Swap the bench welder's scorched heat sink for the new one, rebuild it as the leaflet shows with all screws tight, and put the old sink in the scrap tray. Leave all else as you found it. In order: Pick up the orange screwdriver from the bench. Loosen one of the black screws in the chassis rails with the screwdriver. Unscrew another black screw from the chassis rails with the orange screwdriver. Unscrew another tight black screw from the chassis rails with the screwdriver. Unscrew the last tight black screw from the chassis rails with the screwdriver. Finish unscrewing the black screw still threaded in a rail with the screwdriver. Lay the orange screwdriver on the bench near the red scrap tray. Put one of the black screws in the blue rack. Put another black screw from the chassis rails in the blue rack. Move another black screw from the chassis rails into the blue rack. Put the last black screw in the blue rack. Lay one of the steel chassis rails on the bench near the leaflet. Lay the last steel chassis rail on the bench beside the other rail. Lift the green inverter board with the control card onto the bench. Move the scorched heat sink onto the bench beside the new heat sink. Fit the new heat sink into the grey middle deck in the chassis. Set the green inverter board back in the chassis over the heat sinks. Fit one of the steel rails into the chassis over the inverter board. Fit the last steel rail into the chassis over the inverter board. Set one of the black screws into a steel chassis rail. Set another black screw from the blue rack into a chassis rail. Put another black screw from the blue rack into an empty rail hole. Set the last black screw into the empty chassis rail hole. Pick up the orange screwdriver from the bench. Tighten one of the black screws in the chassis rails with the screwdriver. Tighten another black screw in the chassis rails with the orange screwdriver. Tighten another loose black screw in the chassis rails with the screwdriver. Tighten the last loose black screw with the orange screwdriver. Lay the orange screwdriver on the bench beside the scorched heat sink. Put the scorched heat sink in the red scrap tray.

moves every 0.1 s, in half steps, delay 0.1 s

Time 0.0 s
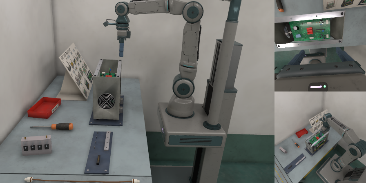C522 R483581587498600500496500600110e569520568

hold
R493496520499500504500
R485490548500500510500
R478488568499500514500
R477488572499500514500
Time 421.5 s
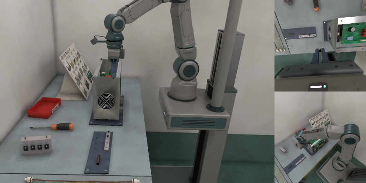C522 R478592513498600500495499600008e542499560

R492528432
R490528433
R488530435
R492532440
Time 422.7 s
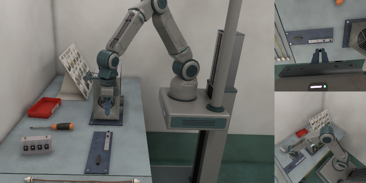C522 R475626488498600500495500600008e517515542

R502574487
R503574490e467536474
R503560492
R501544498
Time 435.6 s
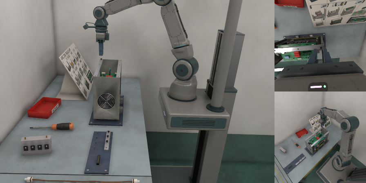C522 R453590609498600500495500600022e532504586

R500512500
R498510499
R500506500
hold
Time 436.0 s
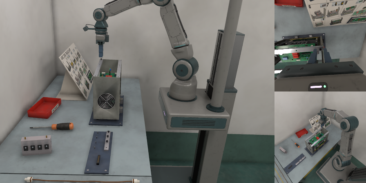C522 R452592609498600500495500600022e532505586

hold
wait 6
R500506500
R500510500
R499512502
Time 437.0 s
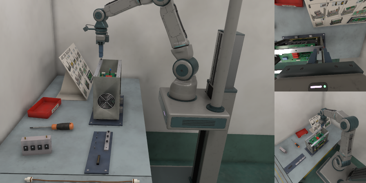C522 R453593609498600500495500600022e532505586

R499512502
R499512502
R502510501
hold
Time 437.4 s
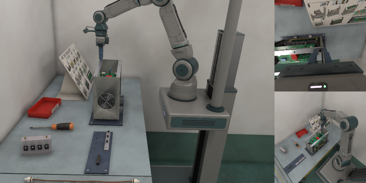C522 R452596609498600500495500600022e531505587

hold
R500500500500500500497
hold
R500500500500500500497
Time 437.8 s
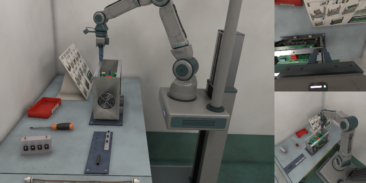C522 R453596609498600500495500600019e531505587

R500500500500500500497
R500500500500500500497
R500500500500500500497
R500500500500500500497
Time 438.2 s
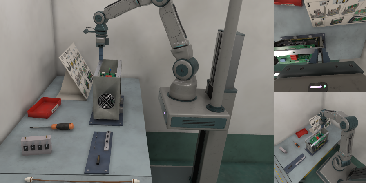C522 R452596609498600500495500600013e531505587

R500498500500500500497
R500498500500500500497
hold
R500500500500500500497
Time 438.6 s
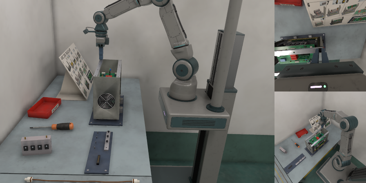C522 R452596609498600500495500600009e531505587

hold
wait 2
R500498500
R500496500
R500494500
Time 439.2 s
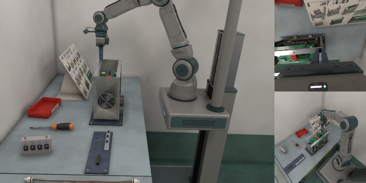C522 R452596609498600500495500600008e531505587

R500492500
R500488500
R500484503
R500484503
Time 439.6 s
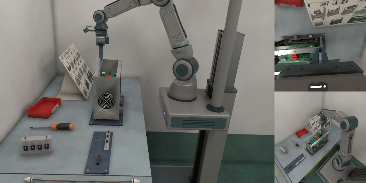C522 R452593609498600500495500600008e532505586

R500486500
R501490498
hold
R500500500
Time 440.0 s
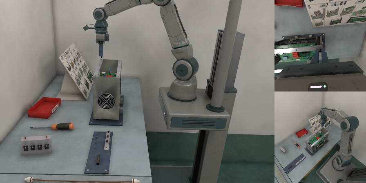C522 R453591609498600500495500600008e532504586

hold
R500500497
R503494485
R507488473
R510486465
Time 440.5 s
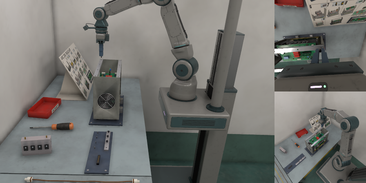C522 R454589605498600500495500600008e534503584

R510488463
R508492451
R510498435
R509502427
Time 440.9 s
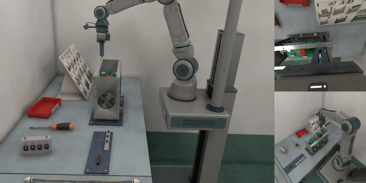C522 R455588596498600500495500600008e537501580

R510502428
R510502428
R511502424
R509500423
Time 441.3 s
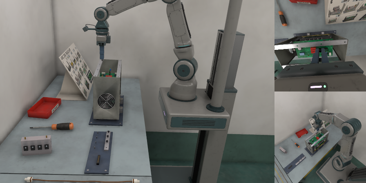C522 R458589579498600500495500600008e540500575

R507498426
R507498426
R507500426
R508502424
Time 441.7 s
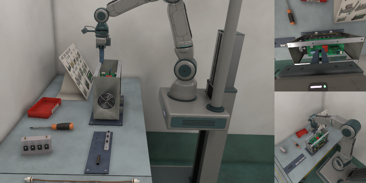C522 R459588563498600500496499600008e541499571

R509502423
R510500425
R509500427
R507500426
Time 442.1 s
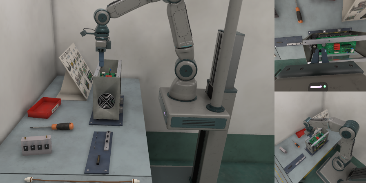C522 R461589547498600500495499600008e540499568

R507498423
R510498425
R512498429
R512496429
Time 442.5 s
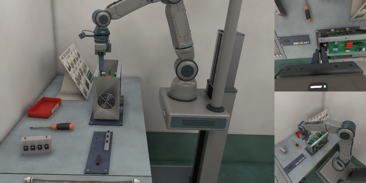C522 R463588530498600500495499600008e538500564

R512498429
R515510429
R518522429
R520526428
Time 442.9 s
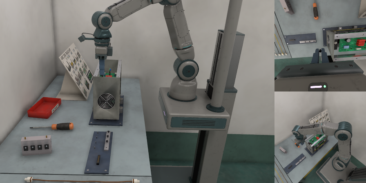C522 R466590515498600500495499600008e535502560

R520522428
R519522430
R519526430
R518526431e473514476
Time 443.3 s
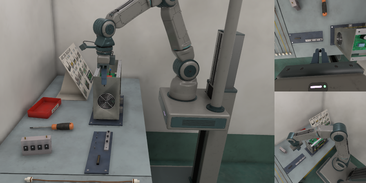C522 R471596499498600500495499600008e531504554

R518524431
R521526431
R522530432
R513544452
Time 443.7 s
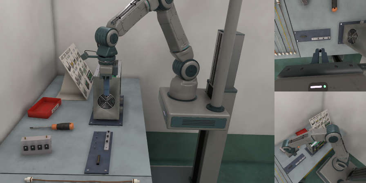C522 R475602484498600500495499600008e525508547

R503562480
R498572489
R501572486
R502572487
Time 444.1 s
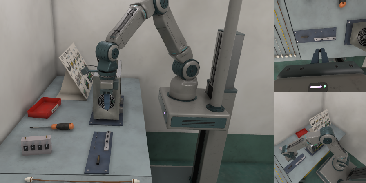C522 R476616480498600500495499600008e519513541

R501574488
R501572486
R500572483
R502570484499500502500e472536474
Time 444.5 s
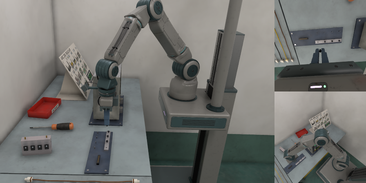C522 R476632477498600500495499600008e513520535

R502568487
R500556493
R498542499
R498534503
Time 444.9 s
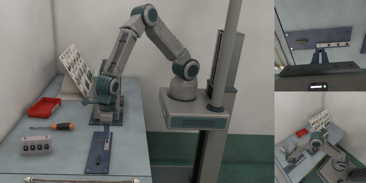C522 R476646475498600500495500600008e508527531

R499532502
R498524499
R498514499
R500508500
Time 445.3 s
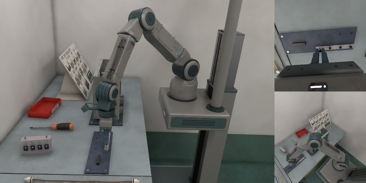C522 R475650475498600500495500600008e507530529

R500506500
R500504500
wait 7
R500502500
hold
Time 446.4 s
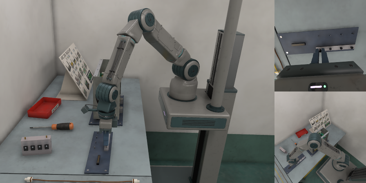C522 R475651475498600500495500600008e506530528

R501504498
R503504500
R502504501
hold
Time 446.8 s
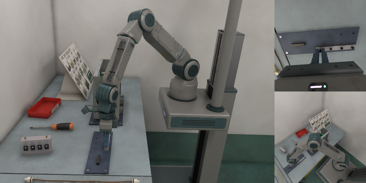C522 R476652475498600500495500600008e506531528

R500500500
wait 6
R500500500
hold
hold
hold
R500500500
hold
hold
R500500500
R500502500
R500504500
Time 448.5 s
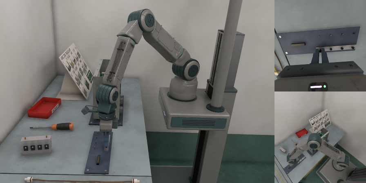C522 R476653474498600500495500600008e506531528

R500504500
hold
R500502500
R500504500
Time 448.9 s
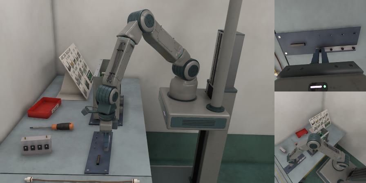C522 R476653474498600500495500600008e506531527

hold
R500502500
R500504500
R500506500
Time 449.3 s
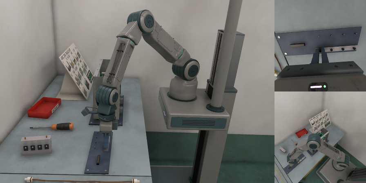C522 R476654474498600500495500600008e506532527

R502504501
hold
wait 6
R500504500501500498514
R500502500
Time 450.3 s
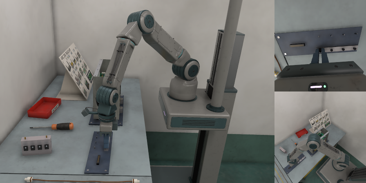C522 R476654474498600500495500600008e505532527

hold
hold
R502496501
R501490498
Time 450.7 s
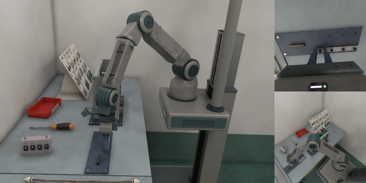C522 R476654474498600500495500600022e505532527

R501484498
R500482500
R500486500
hold
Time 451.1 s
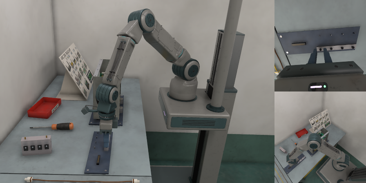C522 R476651474498600500495500600022e507530528

R500498500
hold
hold
R500474510500504500500
R499450519500508500500
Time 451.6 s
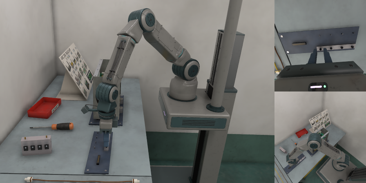C522 R476649475498600500497499600022e507529529

R499438522499508502500
R500442520500506500500
R499442519500508500500
R496440522500510500503
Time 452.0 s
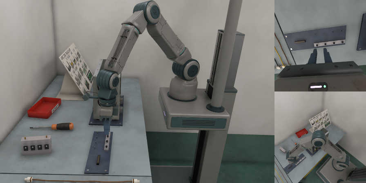C522 R476636479498600500503500600022e513520535

R496438529500516500500
R494436538501522498504
R494436542501526498500e529466538
R494436542500528500503
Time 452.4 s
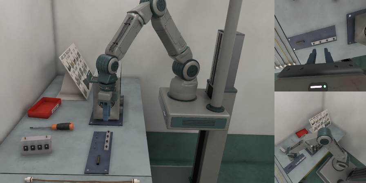C522 R475622487498600500518500598028e519513543

R495436541500528500500
R496436539500528500503
R494438542500528500500
R493440544501528498500
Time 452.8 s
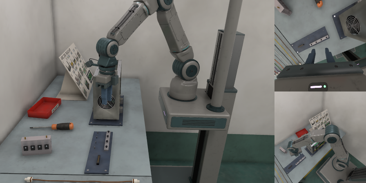C522 R473608496498600500538500592034e528506549

R494438542501528498500
R493438544500528500500
R489450552500528500500
R482464561500532500505
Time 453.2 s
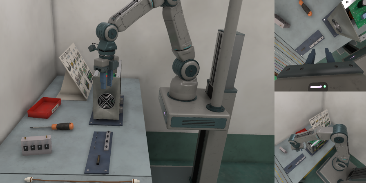C522 R471595507498600501560500580034e536502555

R478470568500534500500
R480468572501534498497
R481468573501534498500
R478470571500534500500
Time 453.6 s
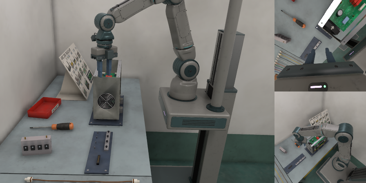C522 R466588523499600501578500562036e540500559

R479472566500534500500
R479474566502534501500
R480486567502530501500
R483498567500524500500
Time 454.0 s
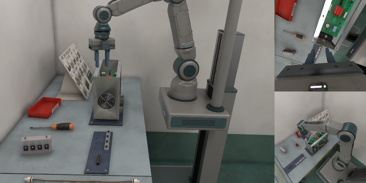C522 R462584535499600502590500544036e542499562

R483504567500524500500
R482506566500524500500
R481508563501522498500
R481508563501522498500
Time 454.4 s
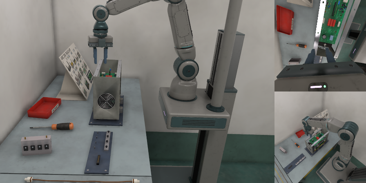C522 R458585550500600502596500527036e541499565

R484504565500522500500
R485502568502522501500
R482502566502522501500
R481506560500522500500
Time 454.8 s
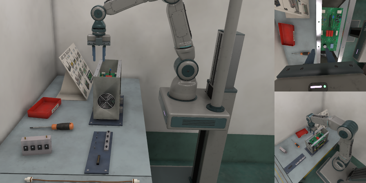C522 R454586564500600502599500510036e538500567

R489512542500514500500
R497514520
R501514508
R501514508
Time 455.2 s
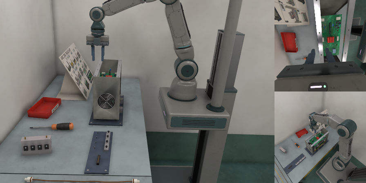C522 R453588570500600502600500504036e536501569

R500514510
R500514507
R499508504
hold
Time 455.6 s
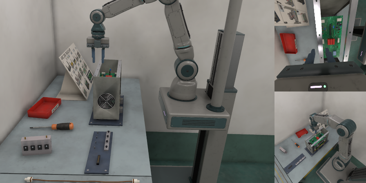C522 R453591572500600502600500504036e535501569

hold
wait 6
R501510498
R503520500
R503524500
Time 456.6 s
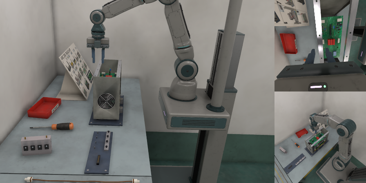C522 R453593572500600502600500504036e535501569

R503524502
R503524502
R502524501
R502516501
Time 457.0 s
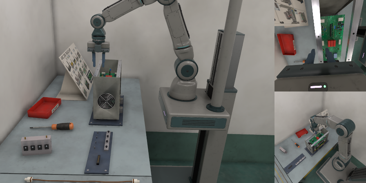C522 R454598572500600502600500504036e533502569

hold
hold
R500500500500500500495
hold
